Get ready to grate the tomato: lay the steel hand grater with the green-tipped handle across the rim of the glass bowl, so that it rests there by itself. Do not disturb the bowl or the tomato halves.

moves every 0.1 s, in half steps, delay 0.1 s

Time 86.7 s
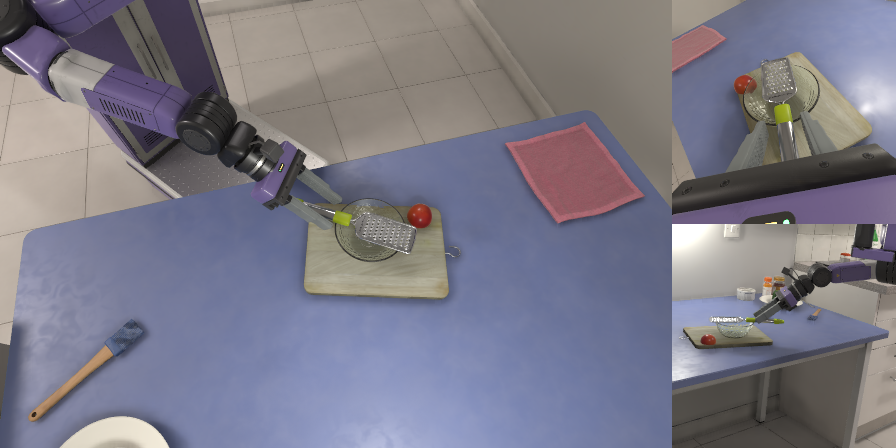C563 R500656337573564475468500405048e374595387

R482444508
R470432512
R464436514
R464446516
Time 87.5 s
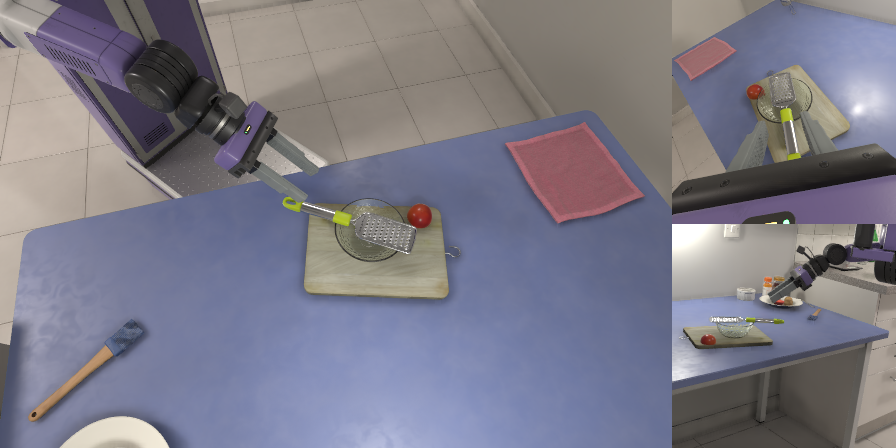C563 R489636341573564475468500405048e366580397

hold
hold
hold
hold
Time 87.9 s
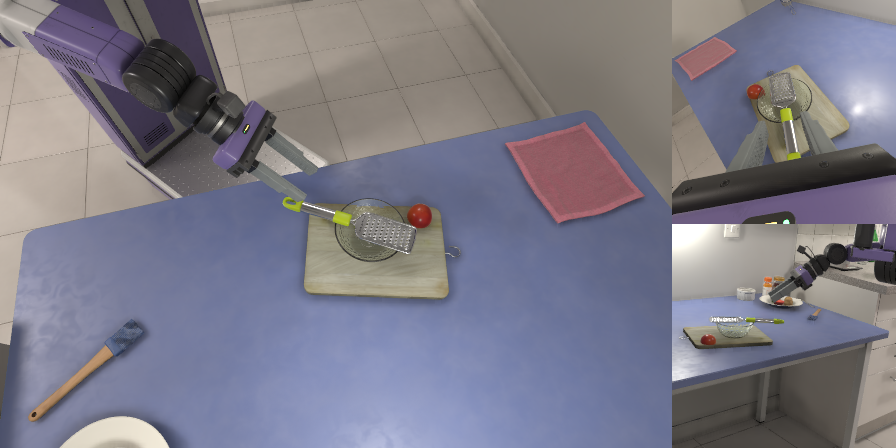C563 R489636341573564475468500405048e365580398

hold
hold
hold
hold
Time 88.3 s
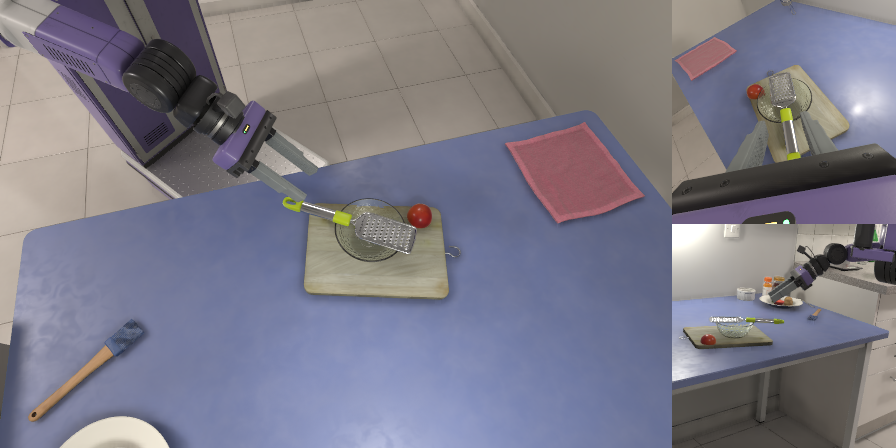C563 R489636341573564475468500405048e365580398

done
